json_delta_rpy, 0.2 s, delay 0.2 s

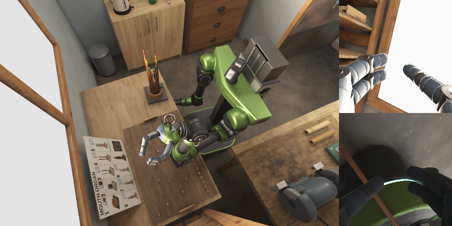R 310 -252 245, -58 2 -82, -48 -82 32, 29, tips 0 -24 145, 12 23 146, -12 23 146. L 594 365 1352, 76 56 33, 54 -83 15, 18, tips 0 18 146, 12 -17 146, -12 -17 147. Base. Camera 559 502 1911, -12 -43 -90, -96 28 0

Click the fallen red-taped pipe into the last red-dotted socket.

{"right": {"position": {"x": 13.7, "y": 14.2, "z": -11.3}, "rotation": {"roll": 3.7, "pitch": 2.6, "yaw": 5.3}, "grip": 0.24}}
